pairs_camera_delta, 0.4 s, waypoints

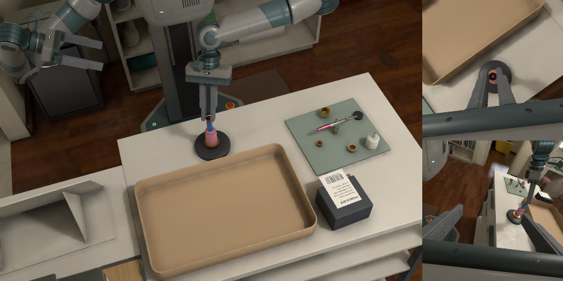R -352 -267 1536, 93 15 34, 18 62 -77, 128. L -9 -73 1502, -1 87 50, -98 -12 19, 16. Base. Camera 2189, -8 -60 -80

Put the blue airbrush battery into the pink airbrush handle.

R: position x=+0 y=+0 z=+0 | L: position x=+2 y=+13 z=+17 grip=-16 | base forward=+0 left=+0 turn_left=+0.0
